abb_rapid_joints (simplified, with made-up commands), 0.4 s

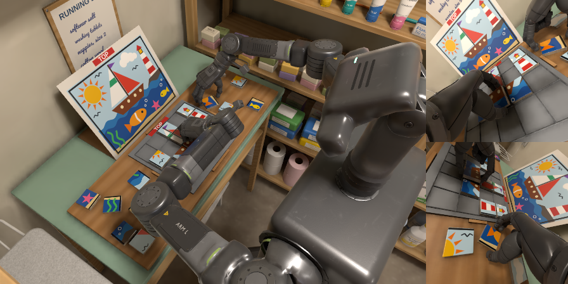R joints 71 47 -81 59 116 -61 -69, 561 -310 41, 0 0 -100, 38 92 0, 59, tips 15 10 125, 24 85 126, 6 84 126, -10 40 66, -22 39 59. L joints 65 -4 -88 85 19 -94 92, 470 -122 53, 13 2 -99, -99 -10 -14, 48, tips 15 -13 124, 24 -76 125, 6 -76 125, -10 -42 56, -22 -42 51. Torso joints 346. Base. Camera 17 349 911, 37 -47 -80, -78 -63 1
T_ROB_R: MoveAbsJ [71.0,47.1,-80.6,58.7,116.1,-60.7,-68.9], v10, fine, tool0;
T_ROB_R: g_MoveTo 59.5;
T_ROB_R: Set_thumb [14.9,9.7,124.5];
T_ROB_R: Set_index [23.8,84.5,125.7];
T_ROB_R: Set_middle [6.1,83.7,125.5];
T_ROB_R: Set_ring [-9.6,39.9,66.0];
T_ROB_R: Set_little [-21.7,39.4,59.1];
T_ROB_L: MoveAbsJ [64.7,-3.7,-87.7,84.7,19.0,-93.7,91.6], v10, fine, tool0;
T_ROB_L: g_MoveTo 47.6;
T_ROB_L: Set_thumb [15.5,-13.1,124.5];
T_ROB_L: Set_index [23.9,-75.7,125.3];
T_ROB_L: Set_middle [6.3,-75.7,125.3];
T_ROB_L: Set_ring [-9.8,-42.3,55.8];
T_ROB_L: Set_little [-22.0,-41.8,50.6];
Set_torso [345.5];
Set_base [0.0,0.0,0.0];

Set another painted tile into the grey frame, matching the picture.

T_ROB_R: MoveAbsJ [70.3,46.8,-80.4,58.2,116.1,-60.3,-69.5], v20, fine, tool0;
T_ROB_R: g_MoveTo 46.3;
T_ROB_R: Set_thumb [15.0,17.3,124.5];
T_ROB_R: Set_index [23.8,76.4,125.7];
T_ROB_R: Set_middle [6.1,79.1,125.5];
T_ROB_R: Set_ring [-9.5,39.8,65.6];
T_ROB_R: Set_little [-21.4,39.4,58.7];
T_ROB_L: MoveAbsJ [64.6,-3.7,-87.8,84.6,18.8,-93.5,91.6], v10, fine, tool0;
T_ROB_L: g_MoveTo 52.1;
T_ROB_L: Set_thumb [15.4,-10.3,124.6];
T_ROB_L: Set_index [23.9,-78.5,125.4];
T_ROB_L: Set_middle [6.5,-78.5,125.4];
T_ROB_L: Set_ring [-9.8,-41.9,55.8];
T_ROB_L: Set_little [-21.5,-41.4,51.4];
Set_base [-0.1,-0.1,0.0];
